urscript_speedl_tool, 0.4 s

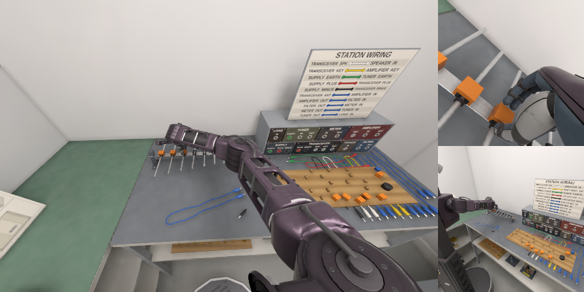R -179 508 528, 0 100 0, -5 0 100, 25, tips 12 20 105, 19 57 105, 6 59 105, -8 36 47, -18 35 43. Base. Head -28 42. Camera 1453, 0 67 74, 100 0 0

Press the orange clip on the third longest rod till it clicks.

speedl(in_tool([0.001, -0.001, -0.023, 0.00, 0.00, 0.00]), a=5)
rq_move(171)
set_thumb([-0.001, -0.004, 0.000])
set_index([0.003, 0.003, 0.000])
set_middle([0.000, 0.000, 0.000])
set_ring([0.001, -0.002, 0.017])
set_little([-0.001, -0.003, 0.013])
set_base([0.000, 0.000, 0.000])
set_head([0.00, 0.00])
